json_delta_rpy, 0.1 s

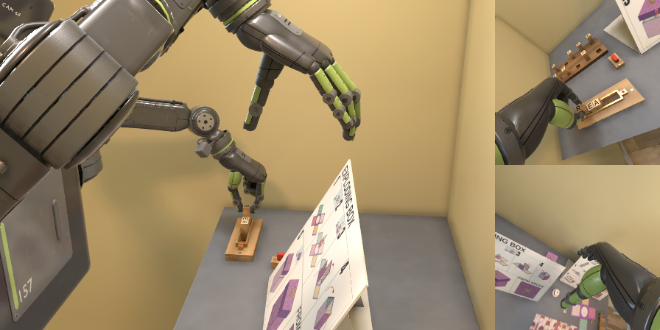R 418 81 1259, 0 0 -100, 100 0 0, 96, tips 15 -12 123, 21 106 124, 4 106 125, -13 107 122, -28 104 102. L 245 635 869, -5 1 -100, -100 -8 5, 4, tips 15 -32 124, 16 -59 125, 7 -45 62, -10 -43 56, -22 -42 51. Base. Camera 494 -648 1504, -17 91 -38, 98 18 -2

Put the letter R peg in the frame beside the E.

{"left": {"position": {"x": 0.1, "y": -0.2, "z": -2.5}, "grip": 0.00}}
